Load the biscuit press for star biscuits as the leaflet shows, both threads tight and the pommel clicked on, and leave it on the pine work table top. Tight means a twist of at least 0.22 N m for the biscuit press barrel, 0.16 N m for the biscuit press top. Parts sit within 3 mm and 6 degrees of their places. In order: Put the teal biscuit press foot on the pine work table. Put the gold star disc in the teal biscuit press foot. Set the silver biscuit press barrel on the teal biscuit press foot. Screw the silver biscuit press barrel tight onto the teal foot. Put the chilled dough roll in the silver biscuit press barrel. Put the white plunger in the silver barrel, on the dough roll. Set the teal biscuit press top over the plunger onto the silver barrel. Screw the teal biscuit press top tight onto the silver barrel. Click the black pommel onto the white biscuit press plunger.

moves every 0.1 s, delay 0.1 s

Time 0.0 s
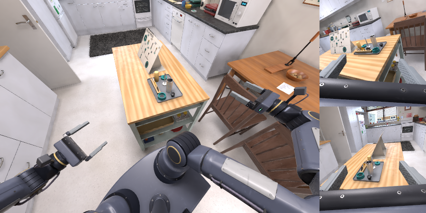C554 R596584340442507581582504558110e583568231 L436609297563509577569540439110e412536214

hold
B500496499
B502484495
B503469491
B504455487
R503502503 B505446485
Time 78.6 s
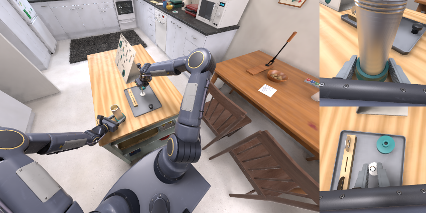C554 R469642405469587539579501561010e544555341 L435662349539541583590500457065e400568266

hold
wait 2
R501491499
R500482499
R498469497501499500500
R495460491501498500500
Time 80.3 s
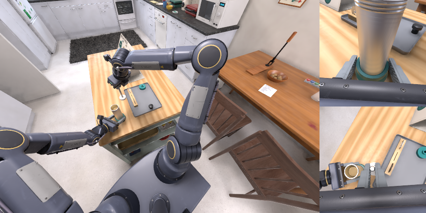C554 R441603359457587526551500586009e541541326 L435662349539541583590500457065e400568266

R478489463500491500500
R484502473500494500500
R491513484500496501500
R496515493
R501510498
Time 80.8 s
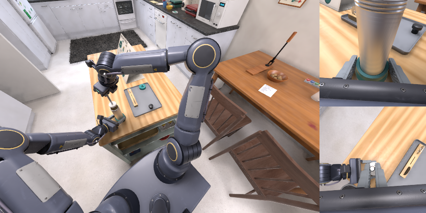C554 R433604347455586522543500590009e537541327 L435662349539541583590500457065e400568266

R501503499
hold
hold
R501502499
R501505499499500499500
R501507499
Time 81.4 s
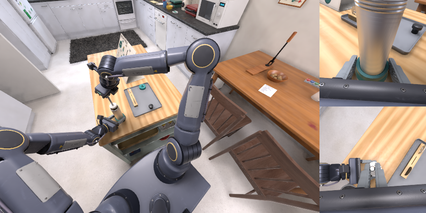C554 R433606347455587521543500590009e537542328 L435662349539541583590500457065e400568266

R500508499500500500500
R500508499
R501508499
R501508499
R501508499
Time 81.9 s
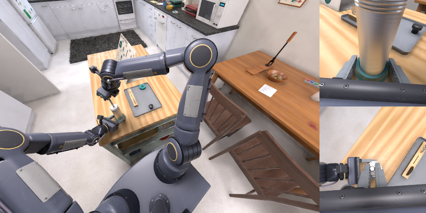C554 R433610347455587521543500590009e536542329 L435662349539541583590500457065e400568266

R500508499
R500507499
hold
hold
hold
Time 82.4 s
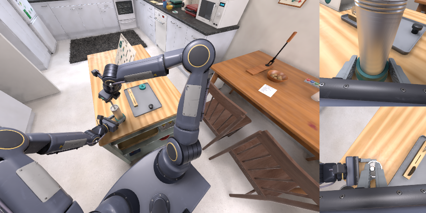C554 R433614347455587521543500590009e535543330 L435662349539541583590500457065e400568266

R501499499500500500517
hold
hold
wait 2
R500500499
hold
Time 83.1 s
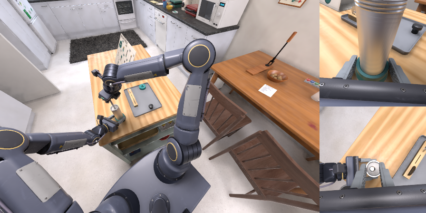C554 R433614347455587521543500590026e535543330 L435662349539541583590500457065e400568266

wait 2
R501492499
R501483499
R500470499
R500460500
R502461503500501500500
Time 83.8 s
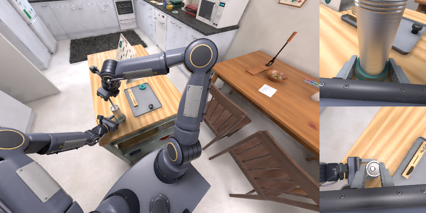C554 R433608347455587521543500590026e536542328 L435662349539541583590500457065e400568266

R505469509500502500540
R509488519500504500540
R513507529500506500540
R517524538500507500540e506509510
R520532543501508500540e506511513
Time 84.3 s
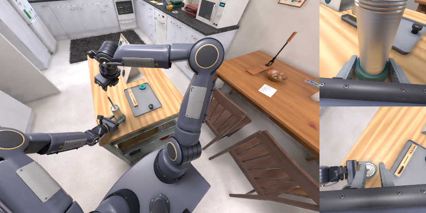C554 R437599357457587524549500587028e540542327 L435662349539541583590500457065e400568266

R522537546501509500536
R520536545500509500500
R521538547500509500500
R521537546501509500500
R522537546501510500500
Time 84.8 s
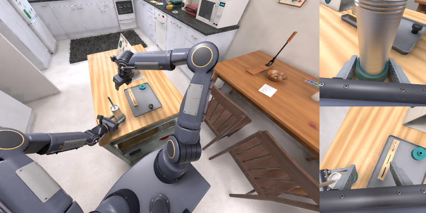C554 R448618381461587530561500579072e541549336 L435661349539541583590500457065e400568266

R521536545500510501500
R521536545500509501500
R521537546501509500500
R521537546501509500500
R520535544501509500500
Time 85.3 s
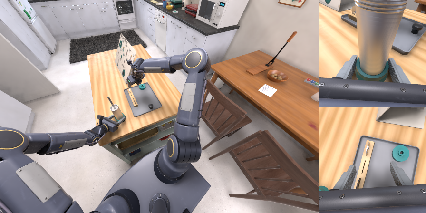C554 R459638405466587536574501568072e540560346 L435661349539541583590500457065e400568266

R520533542501508500500
R516528535501507500500
R512520525500505500500
R507511515500503500500
R503504507
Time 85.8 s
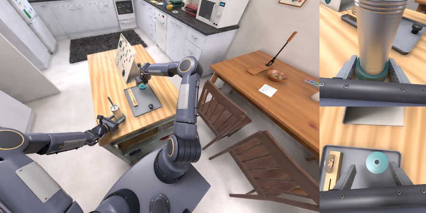C554 R467653424471587540581501558072e539571353 L435661349539541583590500457065e400568266

R501500501501501500500
hold
hold
hold
hold
R499504500500500500503
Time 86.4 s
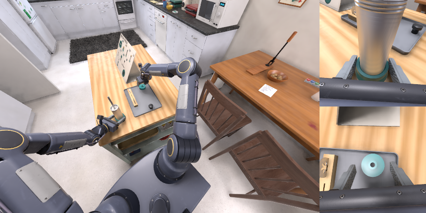C554 R468654425471587541582500557072e539571353 L435661349539541583590500457065e400568266

R497510502
R496516503
R496519503
R498518503501500500497
R498514502
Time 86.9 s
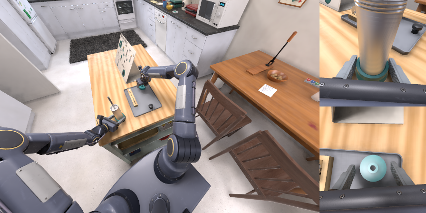C554 R466661427471587540582500557075e537575356 L435661349539541583590500457065e400568266

R499507501
hold
hold
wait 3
R500498499500500500460
R500498499500500500460
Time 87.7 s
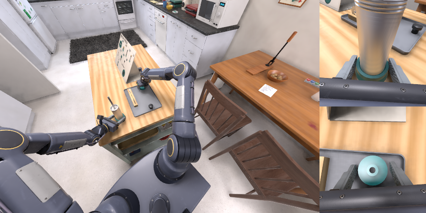C554 R466664427471587541582500557070e536578357 L435661349539541583590500457065e400568266

R500499499500500500460
hold
R500499498500500500460
R500499498500500500490
R500499499500500500490
R500499499500500500490
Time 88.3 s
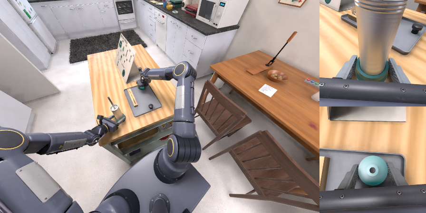C554 R466664427471587541582500557059e536578357 L435661349539541583590500457065e400568266

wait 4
R500492499
R500483499
R500470498500499500500
R498461495500497500500
R494460485500491500500
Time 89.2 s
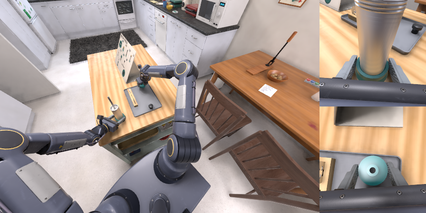C554 R466656427471587540581500558059e537575355 L435661349539541583590500457065e400568266

R488464474500483500500
R482466461500475500500
R479465453500469500500
R478465449500466500500
R477466447500465500500
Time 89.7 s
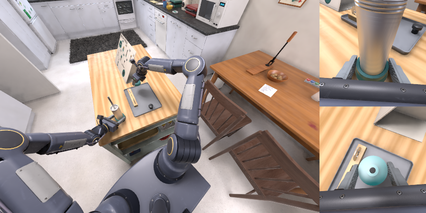C554 R458637410458587527553500585059e544568351 L435661349539541583590500457065e400568266

R477466447499465500500
R478465445499464500500
R479464446499464500500
R479465446500465500500
R479465445499464500500
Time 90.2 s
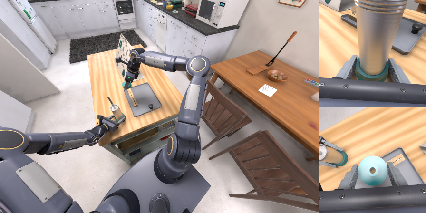C554 R447619383450587497492500600059e546567350 L435661349539541583590500457065e400568266

R480465446499465500500
R481465446499465500500
R482467448500467500500
R484470453500469500500
R487476461500474500500
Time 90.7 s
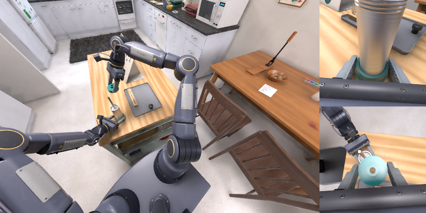C554 R436601354463587467432500574059e531568352 L435661349539541583590500457065e400568266

R491491471499481500500
R494505480500487500500
R497514490500493500500
R499514495
R500509498
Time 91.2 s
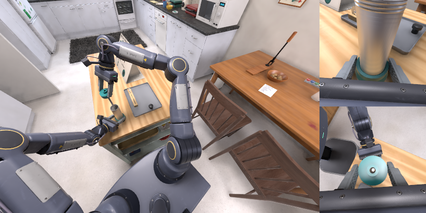C554 R433602345471587459418500557059e524570353 L435661349539541583590500457065e400568266

R500503499
hold
hold
R501503499
R501507499
R501510499
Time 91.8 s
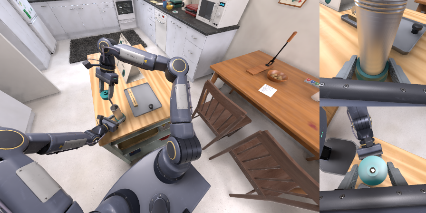C554 R433604345471587459418500558059e525571354 L435661349539541583590500457065e400568266

R501510499
R501511499
R500512499
R500520499
R500527499
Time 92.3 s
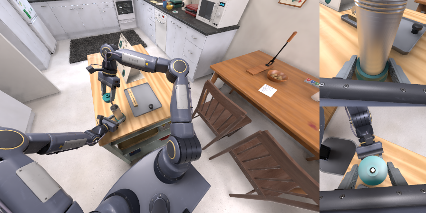C554 R433610345471587459418500558059e526573355 L435661349539541583590500457065e400568266

R501534499
R500536499
R501532499
R500523499
R501515499
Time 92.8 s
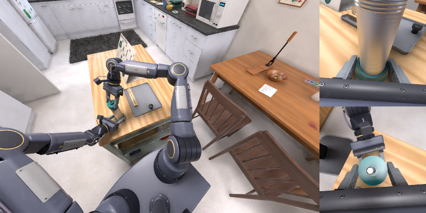C554 R433627345471587459418500558059e527581358 L435661349539541583590500457065e400568266

R500509499
hold
hold
hold
R500500500500512500500
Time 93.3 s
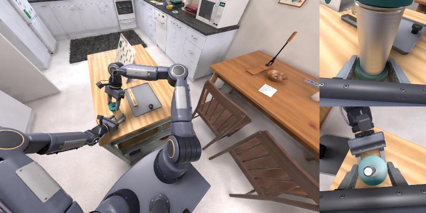C554 R433631345471587459418500558059e528582359 L435661349539541583590500457065e400568266

R500500500500525500500
R499500501500538500500
R499500501500546500500
R500500502501550500500e513449470
R500500502500550499500
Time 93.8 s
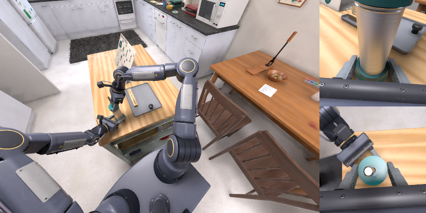C554 R432631346453586482464500593059e536572354 L435661349539541583590501457065e400568266

R500500502500547499500
R501500501500545500500
R502500501500544500500
R502501501500544499500
R502501501500545499500
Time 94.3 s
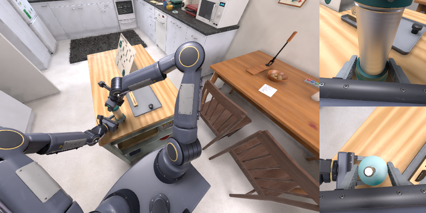C554 R432631348455586522544500590059e531547335 L435661349539540583590501457065e400568266

R503501500500548500500
R503501500500550500500
R503500500500551499500
R503500500500551500500
R503500499500551500500
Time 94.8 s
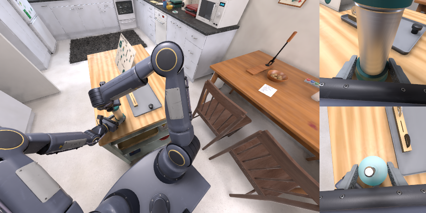C554 R434631349487587548597500525059e512542326 L435661349539540583590500457065e400568266

R503501498500550500500e458516499
R503500498500550500500
R503500498500547500500
R502500497500540500500
R502500497500528500515
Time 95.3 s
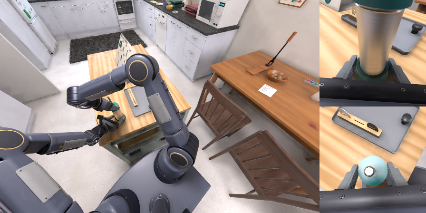C554 R435631348529586541582500443059e492550324 L435661349539541583590500457065e400568266

R501500498500514500509
hold
R501500499
R501500500500493500500
R500499500500482500500
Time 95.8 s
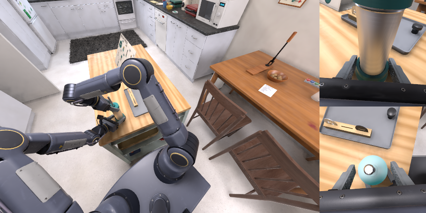C554 R435631348535586536572500431068e488552324 L435661349539541583590500457065e400568266

R499498500499469501500
R499498501499457501500
R499499501500450500500
R498499500501447500500
R497499499500446500500
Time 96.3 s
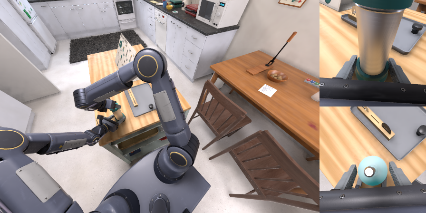C554 R434631349501587550600500499068e503545325 L435661349539541583590500457065e400568266

R498499498499447500500
R498499498500448500500
R498499498500449501500
R498500497500452501500
R499500498500455500500e533515522
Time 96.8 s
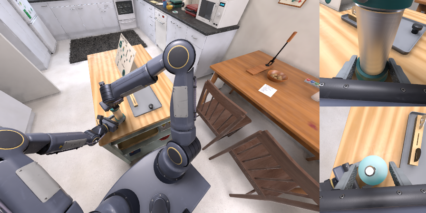C554 R433631348461587531561500579068e525543330 L435661349539541583590500457065e400568266

R499499498500457500500
R500499498499457500500
R500499497499456500500
R500500497500454500500
R500500496500451500500
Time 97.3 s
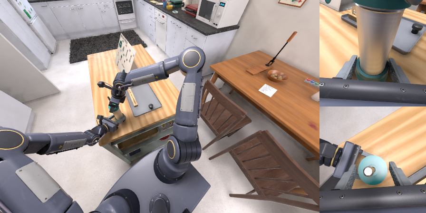C554 R432631347451587493487500599068e537560346 L435661349539541583590500457065e400568266

R501500496500448501500
R502500496500446501500
R502500497500446500500
R502499496500446500500
R502500497501447500500
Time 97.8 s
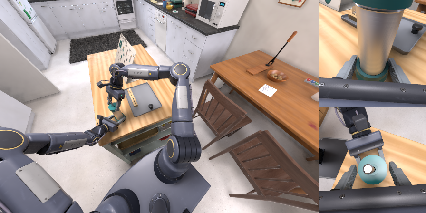C554 R433631346472586458417500555068e529580358 L435661349539541583590500457065e400568266

R503500498501447500500
R503500498501449499500
R502500498501457499500
R502499498501469500500e468497489
R501499499501484500500
